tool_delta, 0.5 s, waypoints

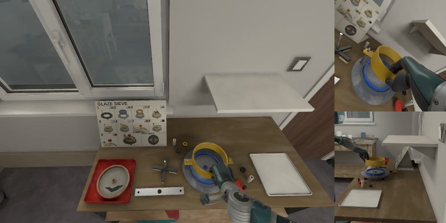R 209 676 255, 1 96 28, 2 -28 96, 0, tips 16 39 123, 24 53 125, 6 54 125, -10 43 56, -22 42 51. Base. Camera 821, 0 71 71, 100 0 0

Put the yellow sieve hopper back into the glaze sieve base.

R500498509500500500501t508546468i492469480m498474481r500500500l500500500 B500500500
